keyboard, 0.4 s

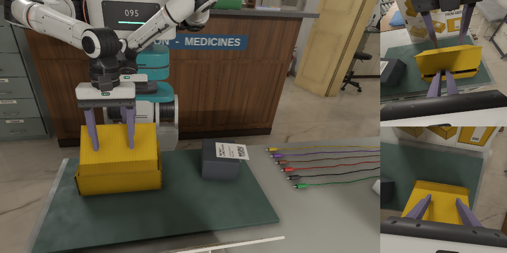R -185 375 495, 1 100 -7, -98 0 -18, 80. L -173 389 615, 12 74 -66, -98 0 -18, 14. Base. Camera 1329, 3 53 85, 100 -5 0

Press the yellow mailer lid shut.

R> a2 f6 w8 L> d2 f12 s11 x1
